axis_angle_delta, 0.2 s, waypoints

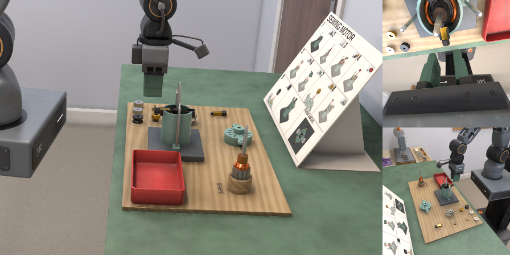R 390 90 946, 1 0 -100, 13 -99 0, 25. Base. Camera 505 -1205 1409, -2 92 -39, 99 5 8

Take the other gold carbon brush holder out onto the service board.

position: -0.2 -0.2 -1.0; rotation: -0.48 0.86 -0.17 0.1
base: 0.0 0.0 0.0
